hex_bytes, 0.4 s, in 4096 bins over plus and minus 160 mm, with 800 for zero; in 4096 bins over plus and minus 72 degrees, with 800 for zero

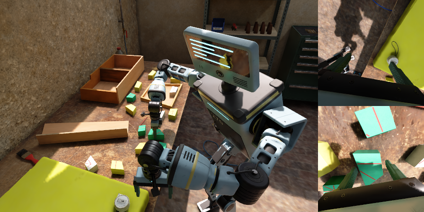R -55 964 1099, -1 100 0, 8 0 100, 81. L -43 723 475, 0 100 -1, -100 0 8, 110. Base. Camera 1007, -2 56 83, 100 3 0

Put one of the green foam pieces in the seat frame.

7FF800805800800800818800800800800800800000800800800
